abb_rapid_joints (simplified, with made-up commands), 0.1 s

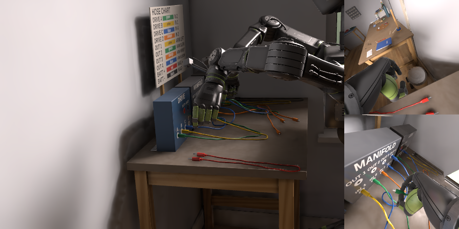R joints 119 13 -115 96 -86 100 -20, 488 -99 101, 18 5 -98, 14 -99 -3, 1, tips 17 35 106, 19 57 109, 7 45 63, -10 43 56, -22 42 51. L joints 128 55 -121 111 -103 104 -39, 469 366 137, 24 0 -97, 0 -100 0, 9, tips 17 -30 107, 18 -64 108, 6 -43 74, -10 -40 66, -21 -40 60. Torso joints 256. Base. Camera 136 1535 504, 32 -91 -26, -95 -31 -7
T_ROB_R: MoveAbsJ [118.9,12.7,-115.0,95.8,-85.5,100.0,-20.0], v10, fine, tool0;
T_ROB_R: g_MoveTo 0.9;
T_ROB_R: Set_thumb [17.2,35.0,106.5];
T_ROB_R: Set_index [19.3,56.8,108.5];
T_ROB_R: Set_middle [6.7,45.0,62.6];
T_ROB_R: Set_ring [-10.0,43.0,55.9];
T_ROB_R: Set_little [-21.7,41.7,50.9];
T_ROB_L: MoveAbsJ [128.3,54.7,-121.3,110.8,-103.4,104.4,-38.9], v10, fine, tool0;
T_ROB_L: g_MoveTo 8.8;
T_ROB_L: Set_thumb [17.2,-30.0,106.9];
T_ROB_L: Set_index [17.5,-64.4,107.9];
T_ROB_L: Set_middle [6.5,-43.3,73.9];
T_ROB_L: Set_ring [-9.9,-40.2,65.8];
T_ROB_L: Set_little [-21.4,-39.5,59.7];
Set_torso [256.3];
Set_base [0.0,0.0,0.0];

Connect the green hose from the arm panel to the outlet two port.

T_ROB_R: MoveAbsJ [117.9,10.9,-115.9,87.7,-82.6,101.8,-18.4], v400, fine, tool0;
T_ROB_R: g_MoveTo 0.0;
T_ROB_R: Set_thumb [18.2,43.1,102.3];
T_ROB_R: Set_index [20.3,48.8,104.3];
T_ROB_R: Set_middle [6.7,44.5,63.0];
T_ROB_R: Set_ring [-10.2,43.3,55.7];
T_ROB_R: Set_little [-21.2,41.3,51.5];
T_ROB_L: MoveAbsJ [128.5,54.7,-121.3,110.7,-103.3,104.5,-39.0], v10, fine, tool0;
T_ROB_L: g_MoveTo 9.0;
T_ROB_L: Set_thumb [17.3,-30.0,106.9];
T_ROB_L: Set_index [17.3,-64.1,107.8];
T_ROB_L: Set_middle [6.5,-43.4,74.2];
T_ROB_L: Set_ring [-9.9,-40.2,65.4];
T_ROB_L: Set_little [-21.2,-39.5,59.8];
Set_torso [255.4];
Set_base [0.1,0.0,0.0];
